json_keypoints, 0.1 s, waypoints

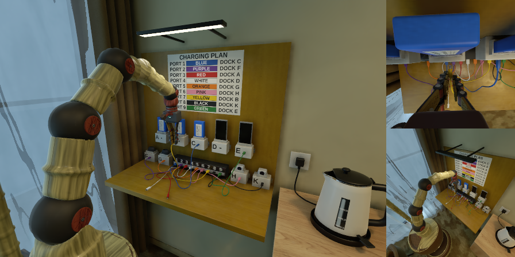R 703 88 199, 9 0 -100, -2 -100 0, 9. Base. Camera -181 -457 552, 87 42 -26, 43 -90 0
{"arm": {"points": [692.5, 88.3, 318.0, 703.7, 102.5, 198.5, 703.0, 73.8, 198.5]}, "base": [0.0, 0.0, 0.000]}

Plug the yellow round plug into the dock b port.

{"arm": {"points": [695.1, 87.3, 318.0, 706.2, 97.3, 198.5, 705.8, 77.1, 198.5]}, "base": [0.0, -0.7, 0.000]}
